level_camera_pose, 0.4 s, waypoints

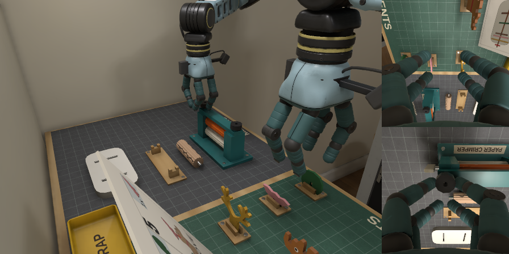R 13 301 714, 0 100 0, 48 0 -88, 22, tips 19 -19 131, 19 19 132, -19 11 128, -19 -11 128. L 152 220 333, 0 100 0, -89 0 -46, 39, tips 19 28 131, 19 -27 131, -19 -28 131, -19 28 131. Base. Camera 411, -1 46 89, 100 3 0
R503575429500600500548500412022t500500500i500500500m500500500r500500500 L538555333500600500411500454039t500500500i500500500m500500500r500500500 B500500500

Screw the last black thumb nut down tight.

R504575434500600500440500420006t500508497i501485495m500496499r500504499
